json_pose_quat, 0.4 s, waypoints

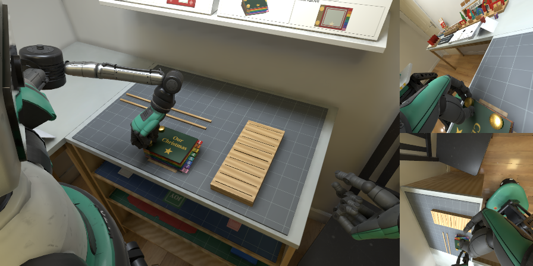R 500 -153 238, 18 97 -13, 1 -13 -99, 6, tips 15 32 124, 15 63 126, 7 44 74, -10 40 66, -21 39 60. L 316 331 70, 0 0 -100, 98 -18 0, 18, tips 16 -31 125, 24 -64 125, 6 -64 125, -9 -40 59, -21 -40 53. Base. Camera 142 -237 667, 38 59 -71, 81 -59 -6
{"right": {"position": [0.500, -0.153, 0.238], "rotation": [0.655, -0.750, 0.058, -0.072], "gripper": 0.006, "thumb": [0.015, 0.032, 0.124], "index": [0.015, 0.063, 0.126], "middle": [0.007, 0.044, 0.074], "ring": [-0.010, 0.040, 0.066], "little": [-0.021, 0.039, 0.060]}, "left": {"position": [0.316, 0.331, 0.070], "rotation": [0.000, 0.767, 0.641, -0.002], "gripper": 0.018, "thumb": [0.016, -0.031, 0.125], "index": [0.024, -0.064, 0.125], "middle": [0.006, -0.064, 0.125], "ring": [-0.009, -0.040, 0.059], "little": [-0.021, -0.040, 0.053]}, "base": [0.000, 0.000, 0.000]}

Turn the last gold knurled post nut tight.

{"right": {"position": [0.500, -0.152, 0.237], "index": [0.015, 0.062, 0.125], "ring": [-0.010, 0.040, 0.065]}, "left": {"position": [0.316, 0.332, 0.070], "rotation": [-0.001, 0.515, 0.857, -0.002], "gripper": 0.026, "thumb": [0.016, -0.026, 0.124], "index": [0.024, -0.067, 0.125], "middle": [0.006, -0.068, 0.125], "ring": [-0.009, -0.039, 0.059], "little": [-0.020, -0.040, 0.053]}}
